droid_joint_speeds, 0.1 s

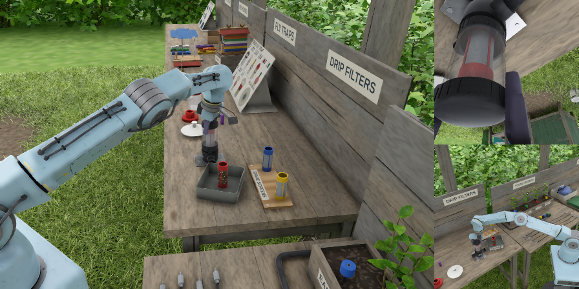R joints 12 69 34 38 -49 96 -127, 760 0 139, -4 19 -98, -97 -24 0, 56. Torso joints 577. Camera -60 -641 669, 71 51 -49, 59 -81 1

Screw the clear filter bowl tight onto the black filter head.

[-0.24, -0.35, -0.92, 0.56, 1.22, -0.90, 1.62, 0.35, 0.003]
